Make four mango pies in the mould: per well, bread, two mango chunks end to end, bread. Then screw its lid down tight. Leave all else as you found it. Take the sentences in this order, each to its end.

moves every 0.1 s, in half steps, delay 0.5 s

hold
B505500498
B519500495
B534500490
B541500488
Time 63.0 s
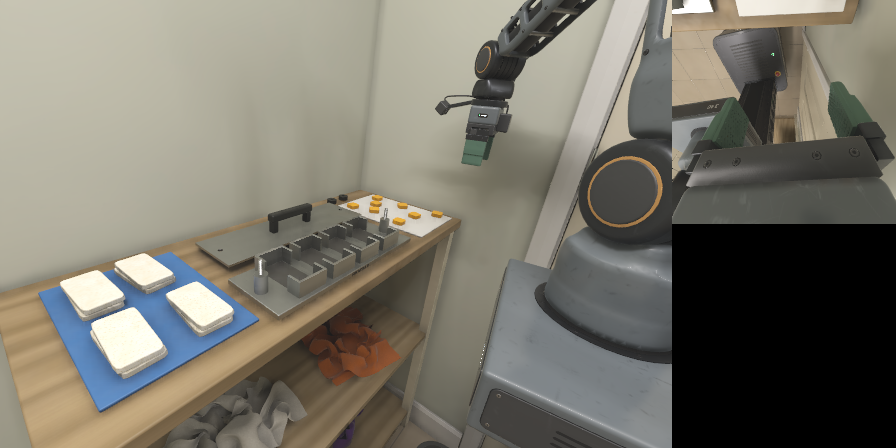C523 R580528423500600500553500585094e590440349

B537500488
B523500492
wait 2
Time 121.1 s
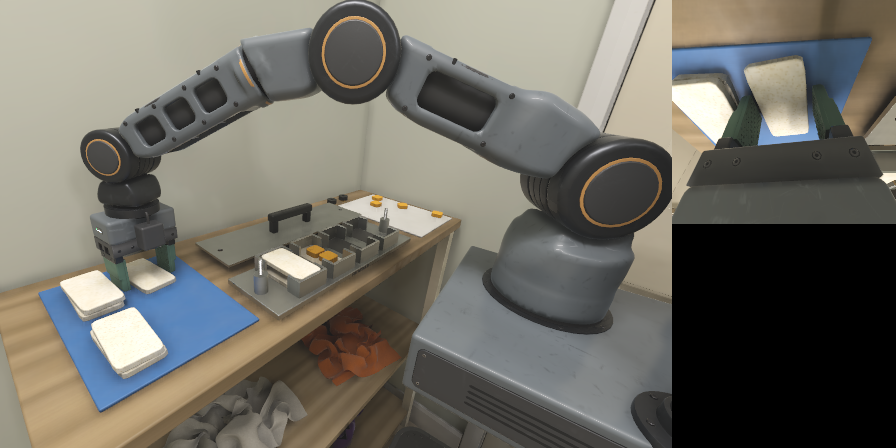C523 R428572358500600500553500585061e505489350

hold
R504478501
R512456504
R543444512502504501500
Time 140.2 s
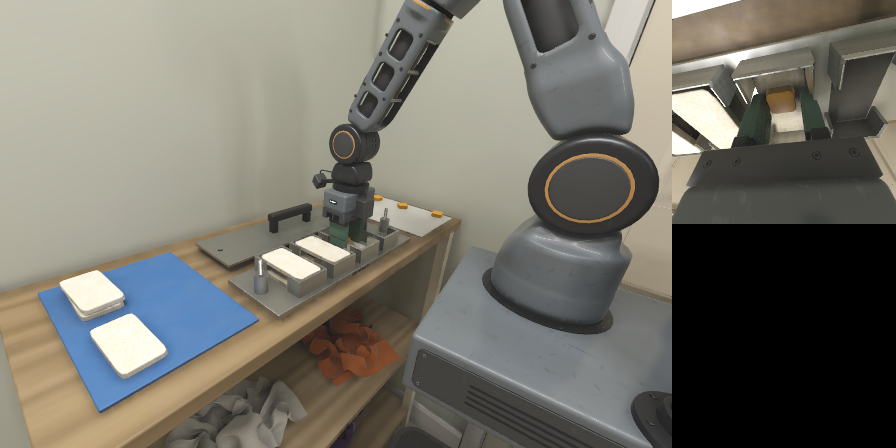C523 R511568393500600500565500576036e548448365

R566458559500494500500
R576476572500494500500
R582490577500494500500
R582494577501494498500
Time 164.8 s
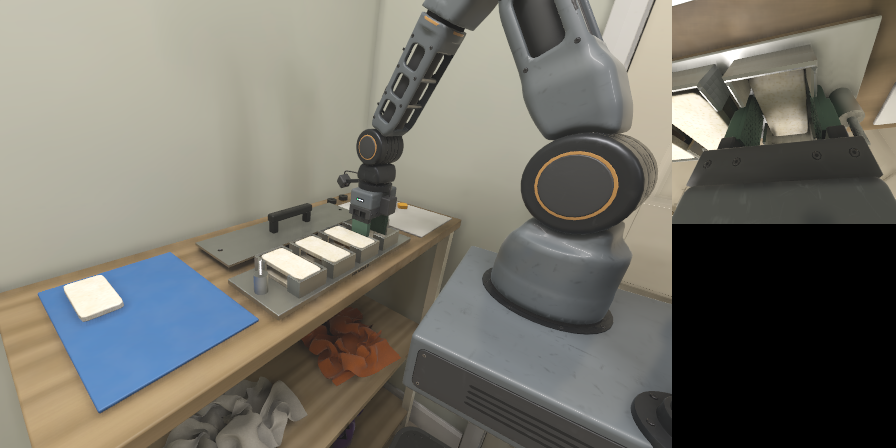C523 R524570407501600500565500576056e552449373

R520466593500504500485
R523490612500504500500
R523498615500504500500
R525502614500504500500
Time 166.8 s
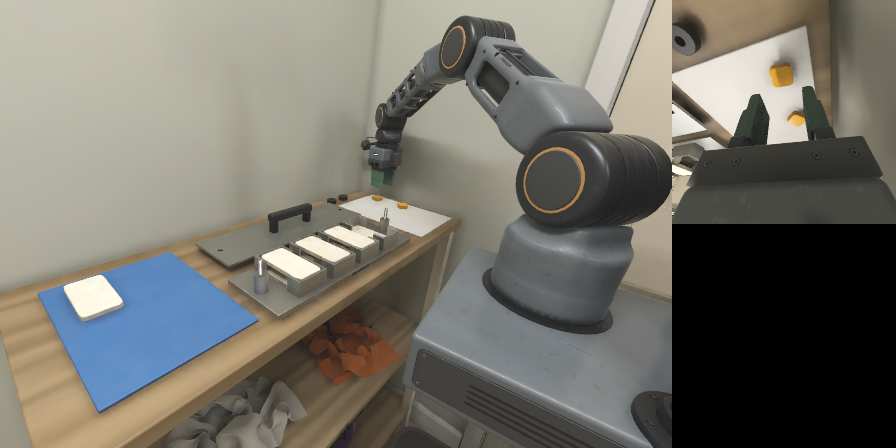C523 R540560481501600500573499569041e560477407

R500544497
R500544500
R498536499
R500526500
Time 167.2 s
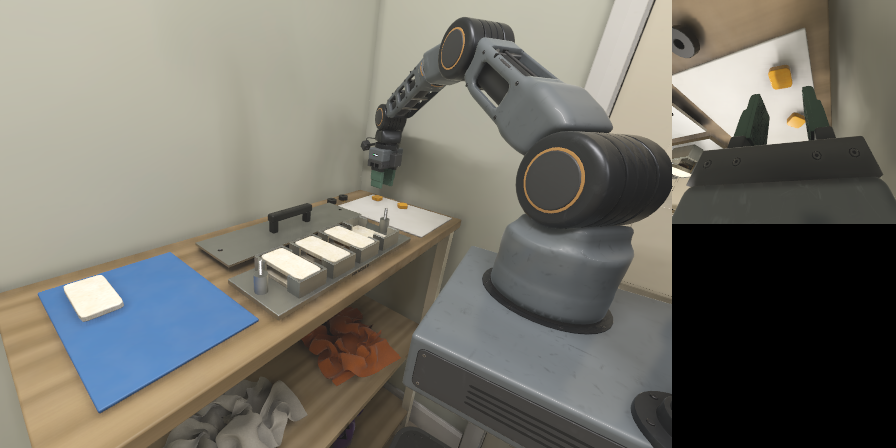C523 R540561481500600501573499569041e560477407

R500512500
R500504500
hold
R500500500500498500485
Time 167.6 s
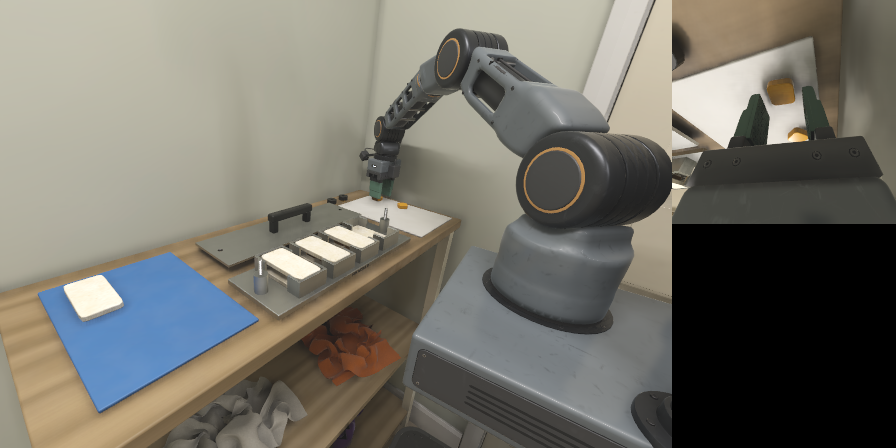C523 R540570481500600500572500569041e559481409

hold
R500502500500500500500
hold
R500500500
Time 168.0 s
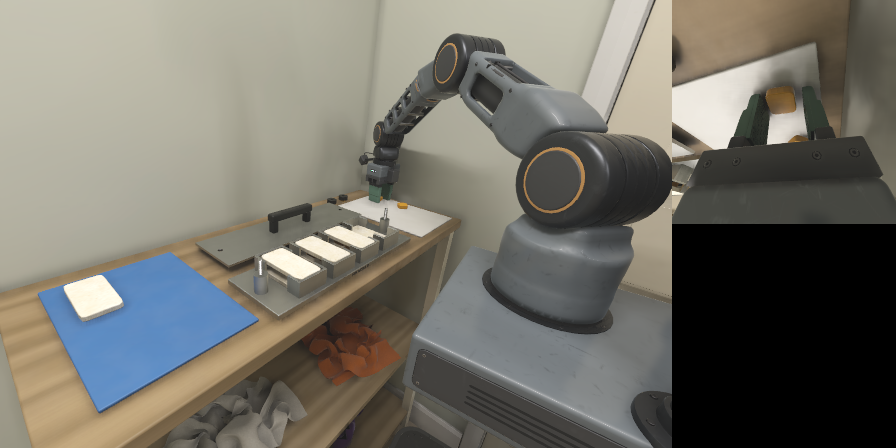C523 R539572481500600500572500569041e559482410

hold
hold
hold
hold
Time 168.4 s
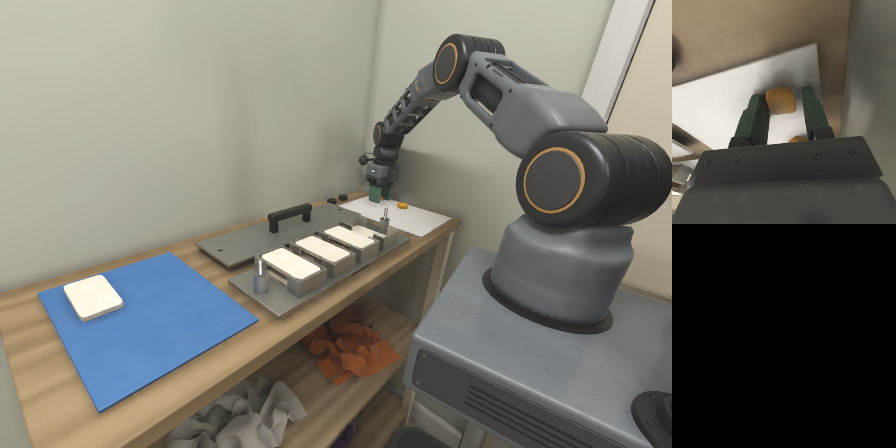C523 R540572481500600500572500570031e559482410

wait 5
R501478498
R499454494
R495432474500498500500
R487426450
R481434426500496500500
R478452409
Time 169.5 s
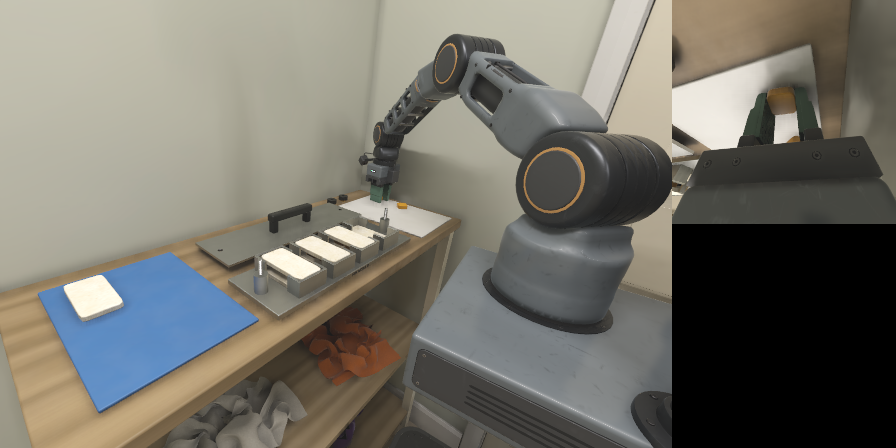C523 R540572481500600500572500570027e559481410

R477470400498496499500
R475482396
R477490395500496500500
R478494393
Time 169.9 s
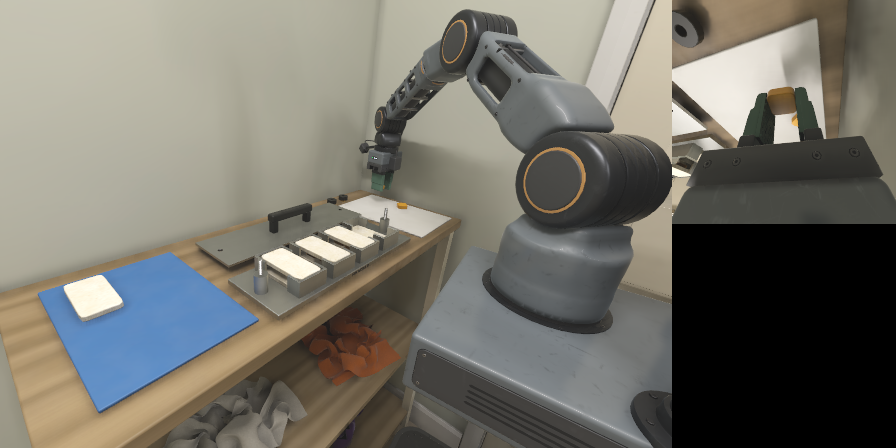C523 R538558474500600500571500571027e560468400

R477498395497496500500
R475502394497496500500
R475508394
R477510395500496500500
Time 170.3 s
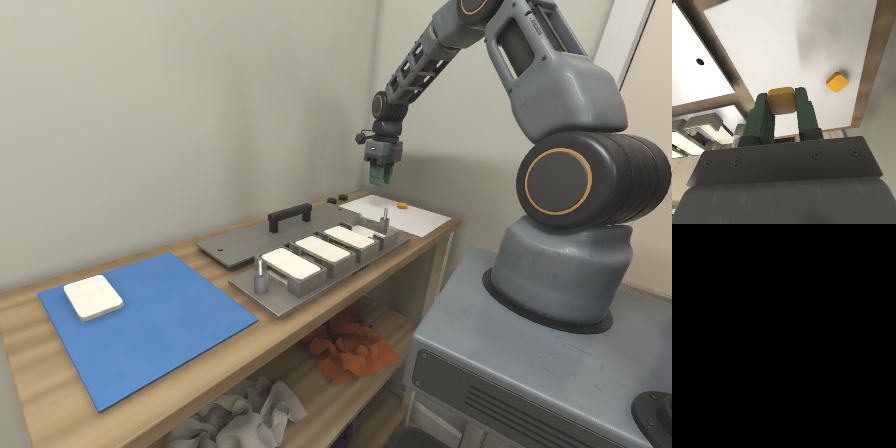C523 R533552453500600500569500572027e559455386

R476518402
R479524412
R485526436497498500500
R492524461
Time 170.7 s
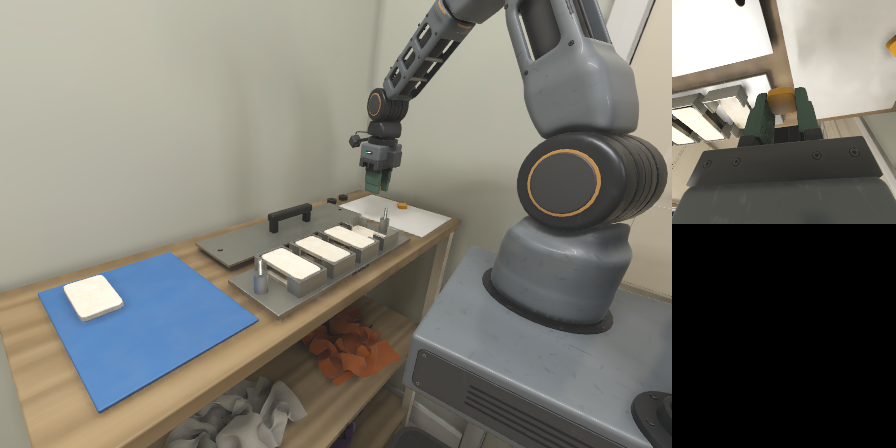C523 R528552431500600500567500574027e560447373

R496516482500498500500
hold
hold
hold
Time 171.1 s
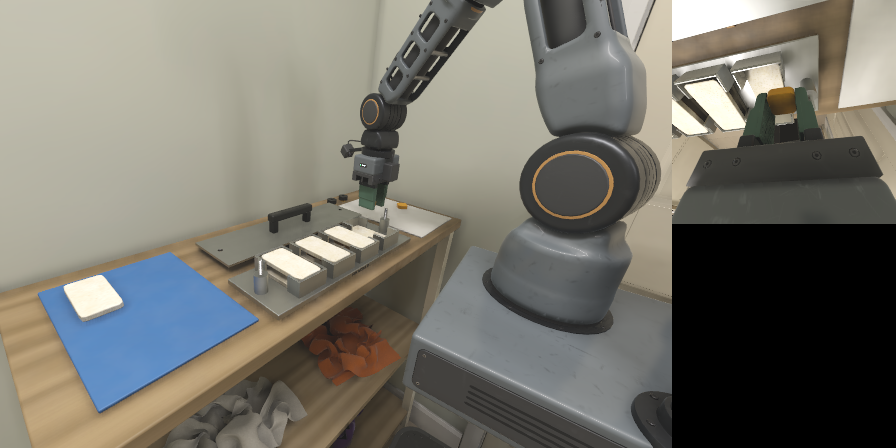C523 R524556411500600501566499575027e559445366

hold
hold
R500514500
R500528500
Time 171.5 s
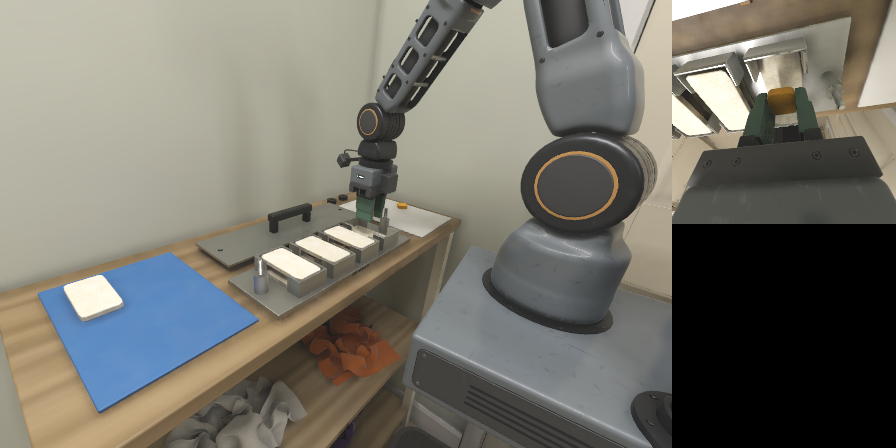C523 R523559407500600501565499576027e558445366

R500536500
R500534500
R500526500
R500518500500500500509
R500510500
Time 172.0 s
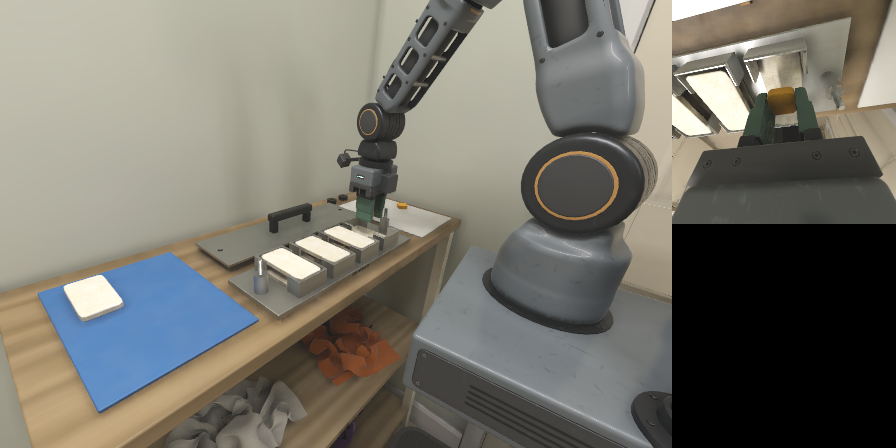C523 R523561408500600500565500576027e556446368

hold
hold
hold
hold
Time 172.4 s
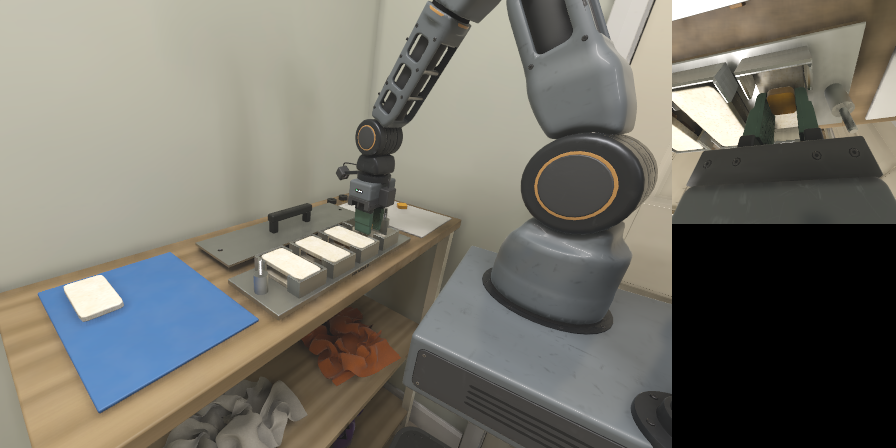C523 R523567408500600500565500576027e553448371

hold
hold
R500474500
R500448503500502500500
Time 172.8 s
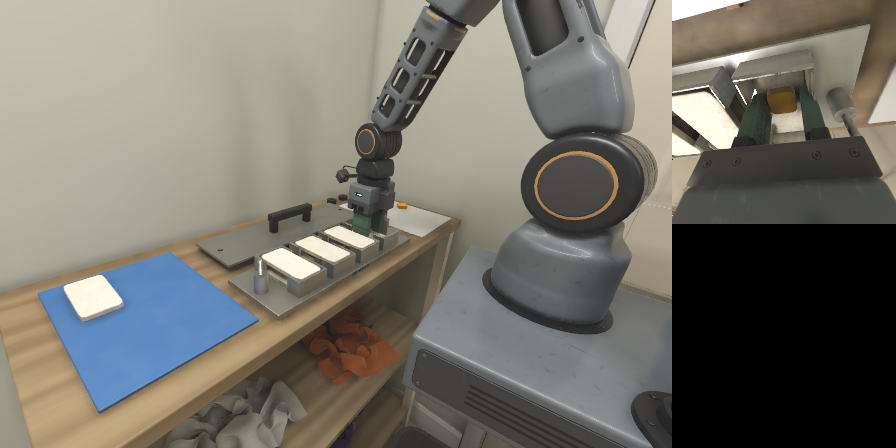C523 R523568408500600500565500576036e553448371

R511426518499512502500
R523422542499524502505
R537444570498532499500
R549474592500536497500
R553496602500536500500
R557502603500538500500
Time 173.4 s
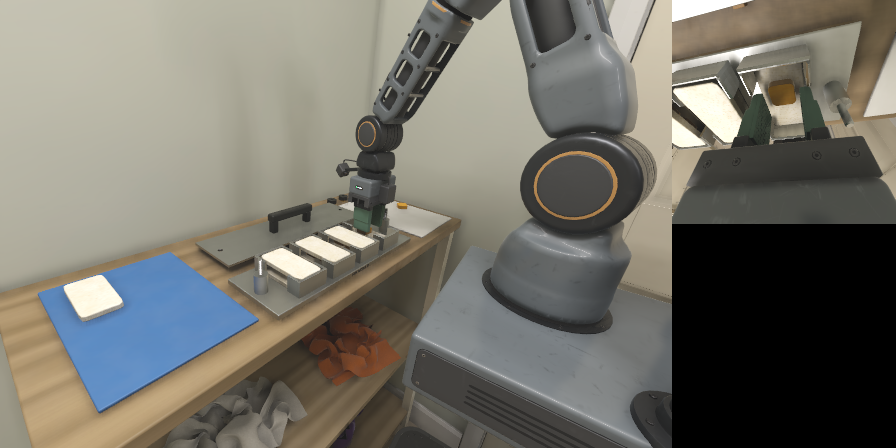C523 R523561408500600500566500575036e558445367

R556502602500538500500
R555504604501538498500
R556510602501536498500
R554516601501536498500
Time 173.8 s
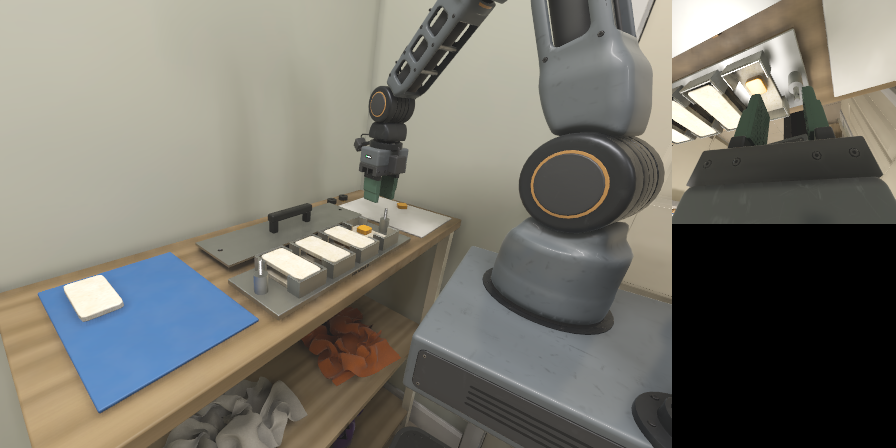C523 R532551424500600500581500558041e563446371

R551526596500536500500
R545534586500534500500
R535536564501526498500
R521532538503518500500
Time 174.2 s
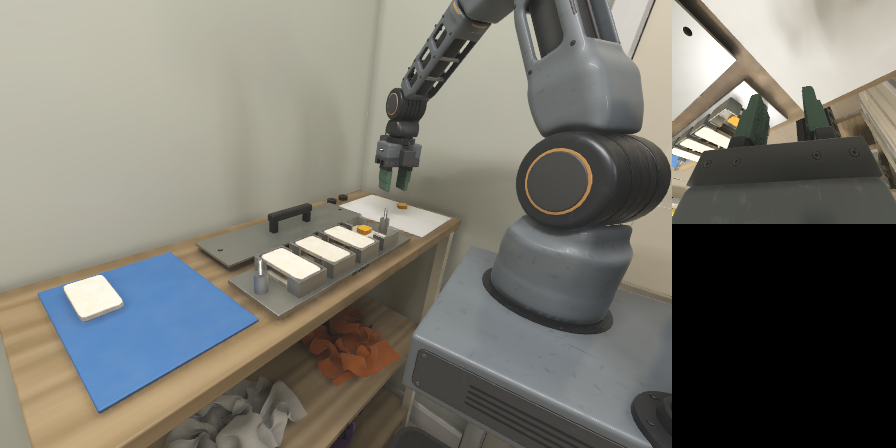C523 R543551445500600500594500534041e565452384

R508520516503510500500
R501508506
R499502502
hold
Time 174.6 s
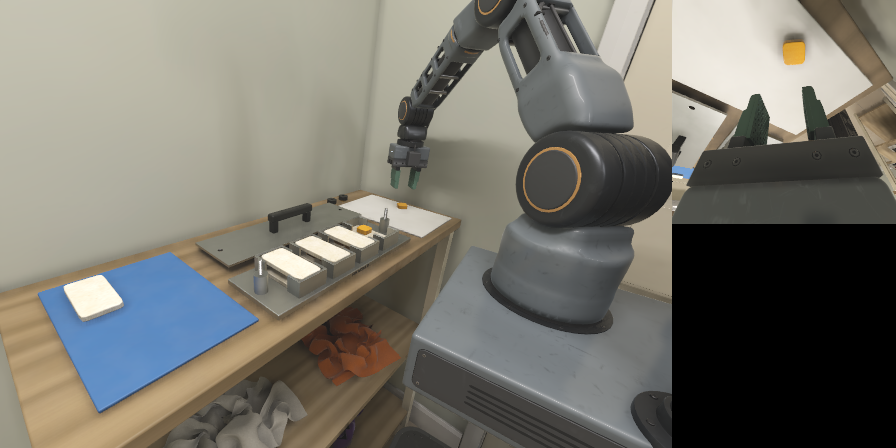C523 R553557464500600499600501509041e567462397

R500504500
R498518499500498500500
R497534498500496500500
R497544498
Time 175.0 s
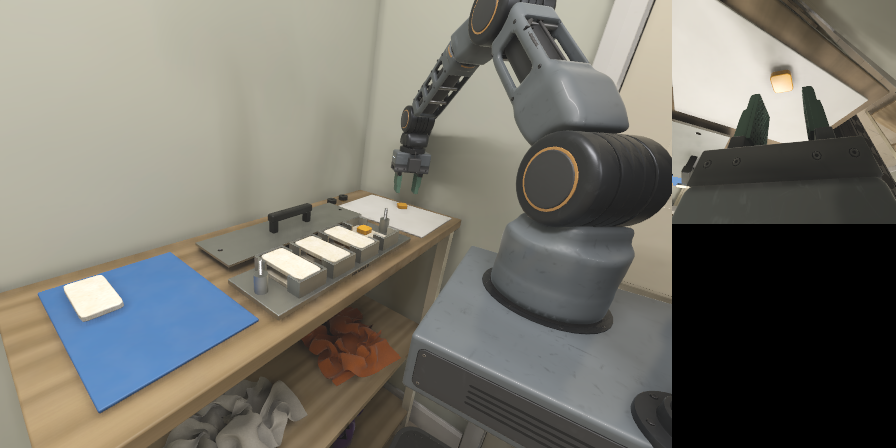C523 R555560467500600500600500503041e568464399

R497544498500498500500
R498536499
R500526500
R500512500
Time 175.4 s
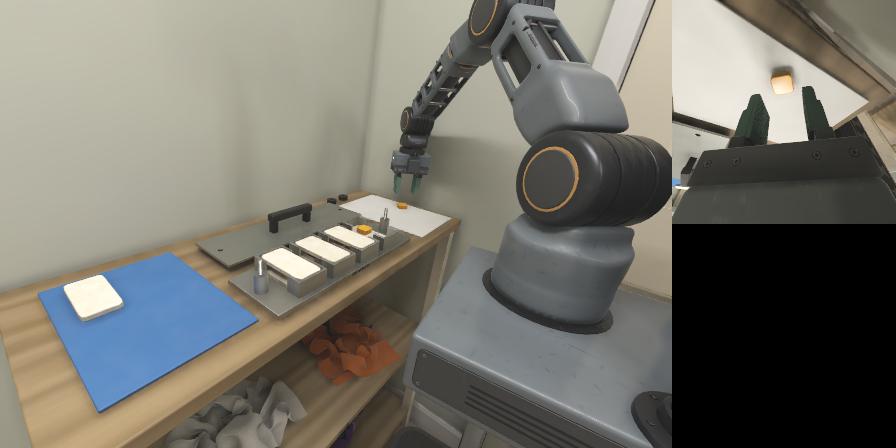C523 R555562467500600500600500504041e567465400

hold
hold
R500500500500500500485
hold
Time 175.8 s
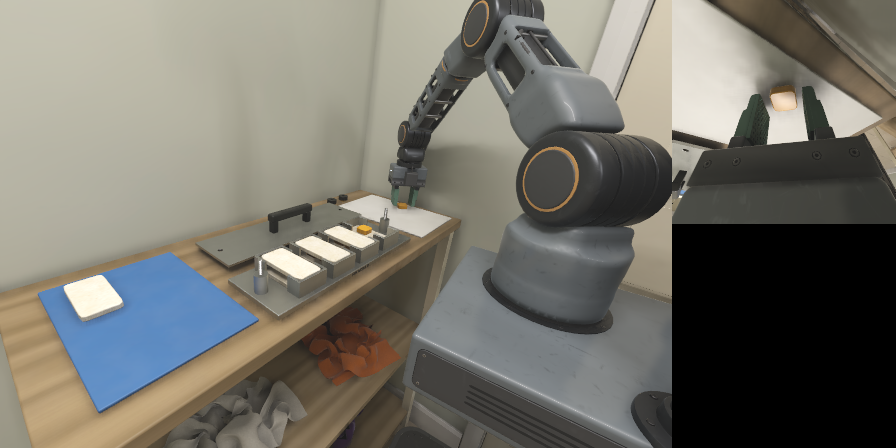C523 R554571467500600500600500506041e566469403

R500502500
hold
hold
hold
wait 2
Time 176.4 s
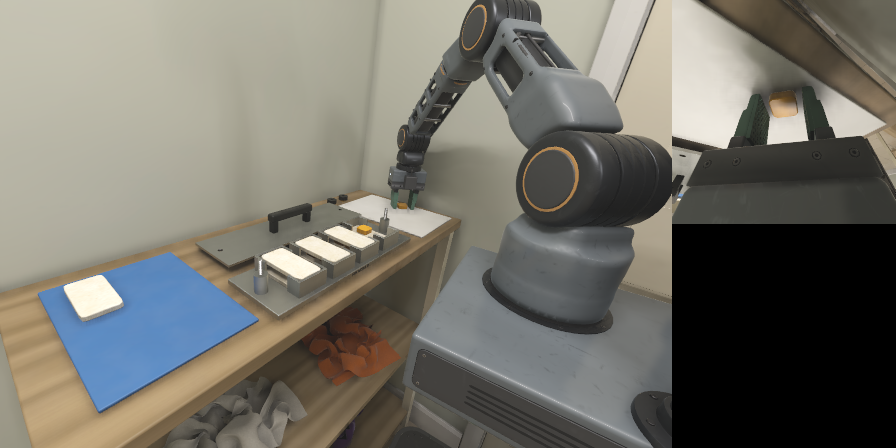C523 R555572467500600500600500506041e566469403

R500476497500498500500
R496450492500494500500
R486432469500484500500
R476430442500472500500
R466442419500466500500
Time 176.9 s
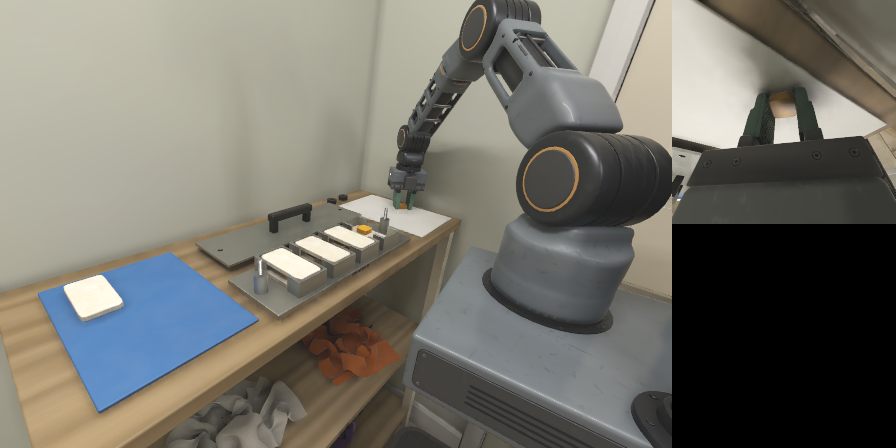C523 R555572467500600500600500506027e566469403

R461460406500466500500
R457478398498466499500
R455486396500464500500
R457494395499464502500
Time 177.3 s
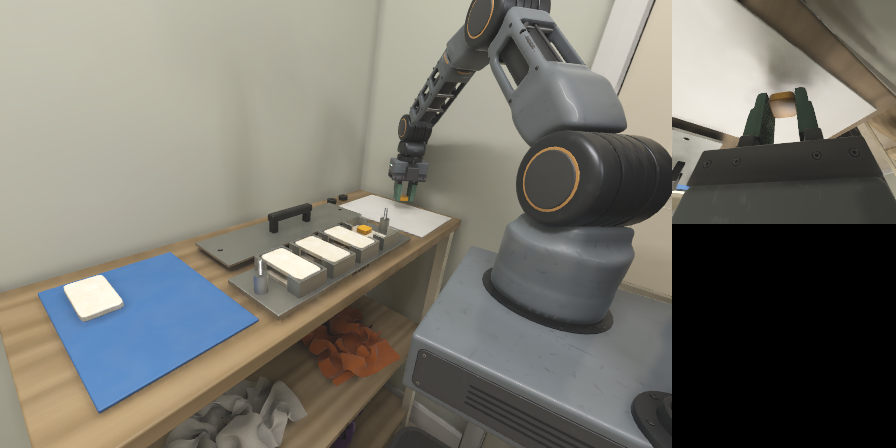C523 R553562463500600500599500514027e566460395

R457498395497466500500
R457500395498466499500
R455500396500466500500
R457506400499466502500
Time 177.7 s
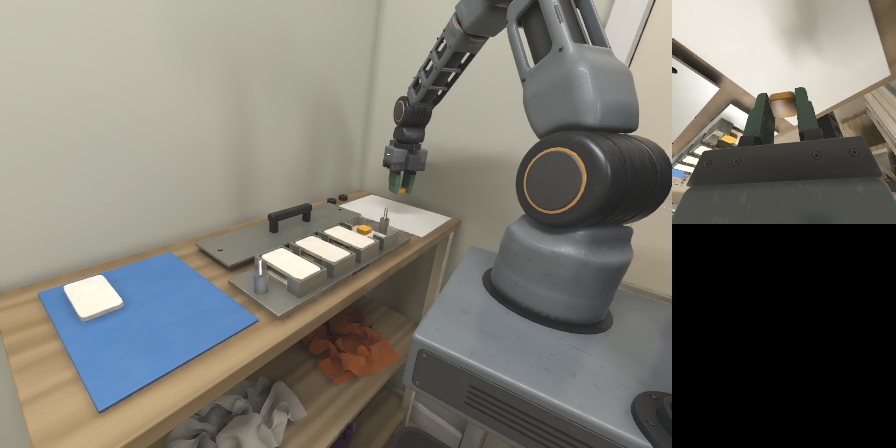C523 R544554443500600500593500538027e564449380

R462514411499468502500
R471524436498476499500
R483528462500484500500
R492520484
